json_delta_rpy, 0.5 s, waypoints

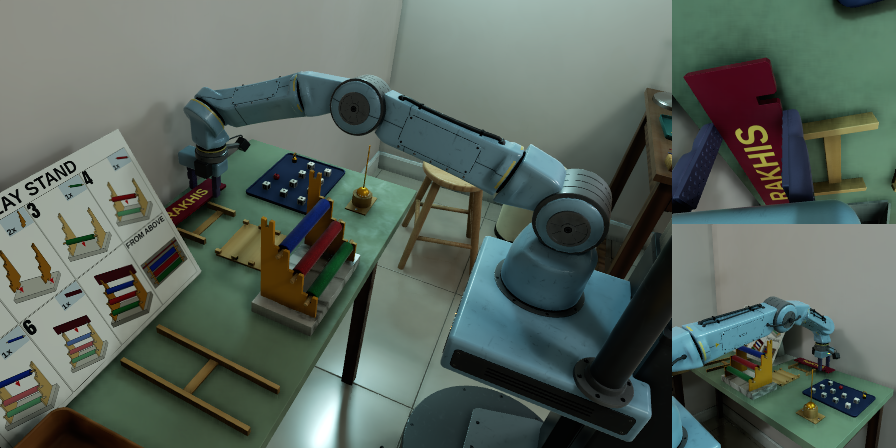R 771 28 28, 0 -1 -100, -100 1 0, 51. Base. Camera 174 840 711, 27 -75 -61, -91 -41 9

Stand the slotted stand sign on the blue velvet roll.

{"arm": {"position": {"x": 0.1, "y": 0.0, "z": 26.2}, "grip": 0.57}, "base": {"forward": -0.2, "left": 0.0, "turn_left": 0.0}}
